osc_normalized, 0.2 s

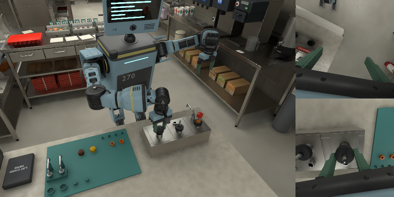R 520 -96 164, 0 0 -100, -5 -100 0, 45. L 342 383 296, 0 0 -100, 0 100 0, 110. Base. Camera 1089 -547 906, -67 44 -60, 54 84 2

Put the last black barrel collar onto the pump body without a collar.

[0.003, -0.002, -0.076, 0.000, 0.000, 0.000, 0.36, 0.000, 0.000, 0.000, 0.000, 0.000, 0.000, -1.00, 0.000, 0.000, 0.000]
